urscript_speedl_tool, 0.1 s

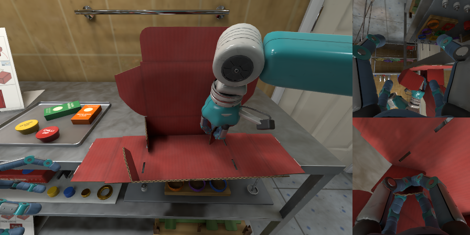R 105 250 303, 6 95 32, -99 8 -7, 1, tips 0 -5 122, 6 0 122, 0 9 123, -8 0 122. L -270 286 148, 72 67 18, -62 52 58, 100, tips 0 57 124, 57 0 123, 0 -57 123, -56 0 123. Base. Head 0 34. Camera 1057, 0 56 83, 100 0 0

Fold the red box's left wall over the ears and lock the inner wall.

speedl(in_tool([0.000, 0.000, 0.000, 0.00, 0.00, 0.00]), a=5) # right
rq_move(255) # right
set_thumb([0.000, 0.000, 0.000]) # right
set_index([0.000, 0.000, 0.000]) # right
set_middle([0.000, 0.000, 0.000]) # right
set_ring([0.000, 0.000, 0.000]) # right
speedl(in_tool([0.004, 0.003, -0.001, 0.00, 0.00, 0.00]), a=5) # left
rq_move(51) # left
set_thumb([0.000, 0.000, 0.000]) # left
set_index([0.000, 0.000, 0.000]) # left
set_middle([0.000, 0.000, 0.000]) # left
set_ring([0.000, 0.000, 0.000]) # left
set_base([0.000, 0.000, 0.00])
set_head([0.00, 0.00])
